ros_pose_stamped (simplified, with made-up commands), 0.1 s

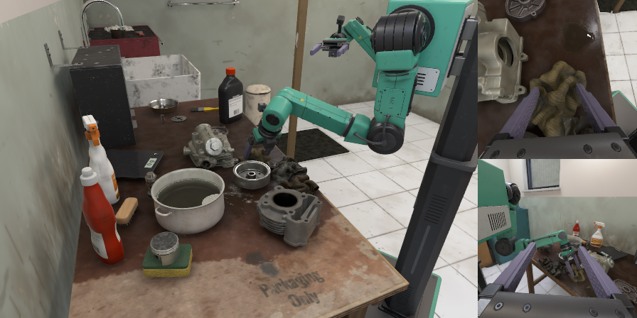R 344 -79 321, -13 99 -7, 99 13 -5, 80. L 430 206 25, 46 -28 -84, -53 -85 0, 70. Camera -88 1009 539, 52 -70 -49, -81 -59 -1
right_pose: {position: {x: 0.3439, y: -0.0787, z: 0.3213}, orientation: {x: -0.497, y: -0.537, z: -0.437, w: 0.524}}
right_gripper: {position: 0.0800}
left_pose: {position: {x: 0.4299, y: 0.2056, z: 0.0245}, orientation: {x: 0.923, y: -0.263, z: 0.270, w: 0.076}}
left_gripper: {position: 0.0698}

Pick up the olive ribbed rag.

right_pose: {position: {x: 0.3441, y: -0.0784, z: 0.3213}, orientation: {x: -0.497, y: -0.537, z: -0.437, w: 0.524}}
left_pose: {position: {x: 0.4301, y: 0.2061, z: 0.0209}, orientation: {x: 0.923, y: -0.263, z: 0.269, w: 0.076}}
left_gripper: {position: 0.0598}
